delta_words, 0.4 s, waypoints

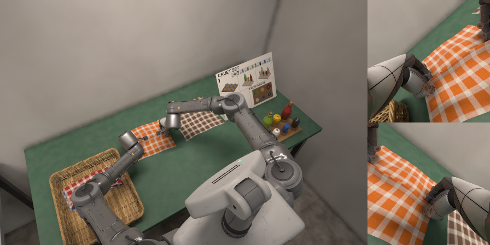R -125 1149 845, 1 100 -3, -43 3 90, 14, tips 16 36 134, 25 66 135, 6 67 135, -12 66 131. L -312 1149 756, 1 100 -3, 43 -3 -90, 14, tips 16 -36 134, 24 -65 135, 6 -67 135, -11 -65 131. Base. Camera 1165, -1 78 63, 100 1 0

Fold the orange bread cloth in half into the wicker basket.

R left 1 down 2 away 3 tipaway 2 close 7t500503500i500495500m500497500r500494500 L left 2 down 1 away 3 tipaway 2 close 8t501495501i500503500m500505500r500505500 B500500500
